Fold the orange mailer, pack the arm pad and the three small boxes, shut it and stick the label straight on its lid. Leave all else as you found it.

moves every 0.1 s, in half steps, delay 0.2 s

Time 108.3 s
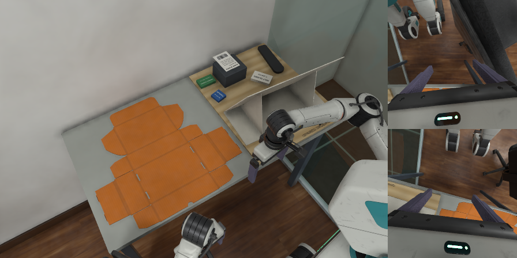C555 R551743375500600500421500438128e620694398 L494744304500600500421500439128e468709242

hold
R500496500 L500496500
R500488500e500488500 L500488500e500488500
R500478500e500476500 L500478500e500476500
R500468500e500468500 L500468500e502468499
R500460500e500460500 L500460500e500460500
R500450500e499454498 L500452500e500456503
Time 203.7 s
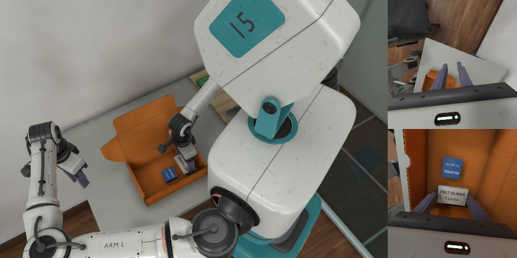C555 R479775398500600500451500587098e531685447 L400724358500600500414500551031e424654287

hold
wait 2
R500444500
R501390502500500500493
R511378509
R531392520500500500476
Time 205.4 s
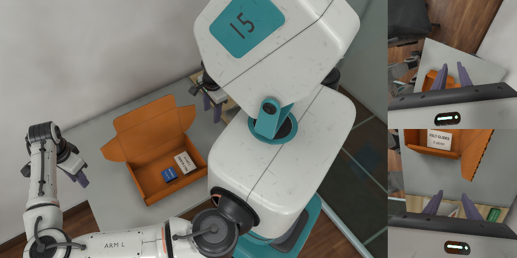C555 R507747443500600499450500587061e577663467 L400724358500600500414500551031e424655286

R491502621
R491502621502500499503
R491502621
R490502619503502501500
R491504618
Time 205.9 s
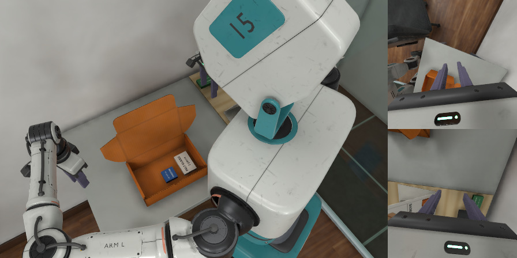C555 R504747476501600499451501587071e577663467 L400724358500600500414500551031e424655286

R492512615503500501505
R495542598501500502500
R502568577
R502550542
R499516513
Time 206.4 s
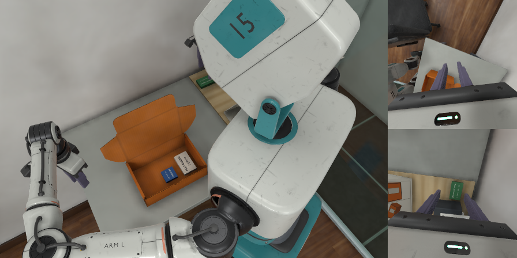C555 R503756505500600498452501588076e564668466 L400724358500600500414500551031e424655286

hold
hold
hold
hold
R499524498502502499500
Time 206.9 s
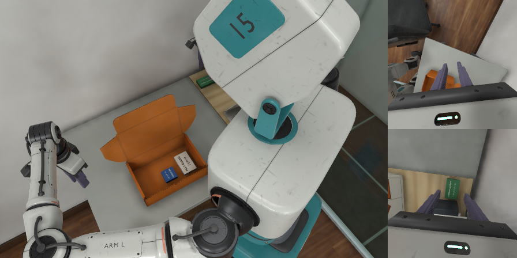C555 R503758506500600500452500588076e563669465 L400724358500600500414500551031e424655287

R499548496
R498558494
R499554496
R501542497
R500528500
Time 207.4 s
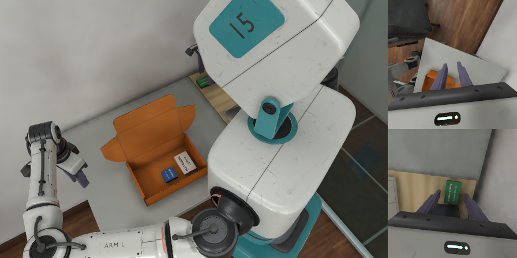C555 R503769505500600500453500588076e559675463 L400724358500600500414500551031e424655287

R498514501
R500506500
hold
R500500500500502500463
hold
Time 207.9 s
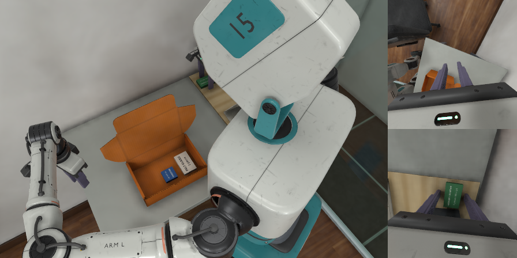C555 R503773505500600500453500588076e558677462 L400724358500600500414500551031e424655287

hold
hold
hold
hold
hold
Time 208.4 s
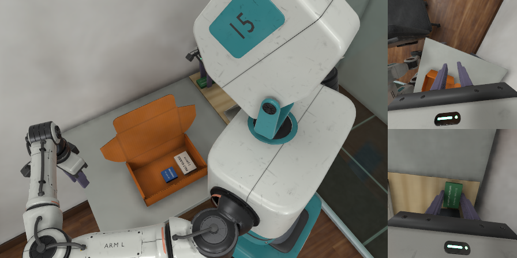C555 R503773505500600500454500589049e558677462 L400724358500600500414500551031e424655287

hold
R502466492500498500500e522472511
R502436479500494500500
R510436447500484500500
R516452414499476498500
R518462393499470498500
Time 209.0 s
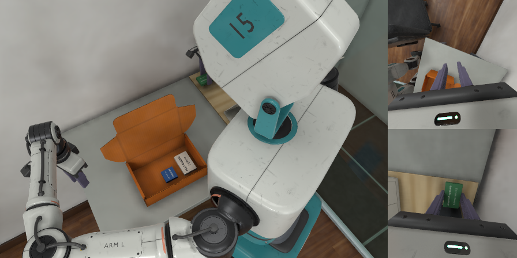C555 R504763499500600501448499585049e566670466 L400724358500600500414500551031e424655287

R517466381497466499500
R518470375497466499500
R520470374497466499500
R518470375497464499500
R516472375498464497500
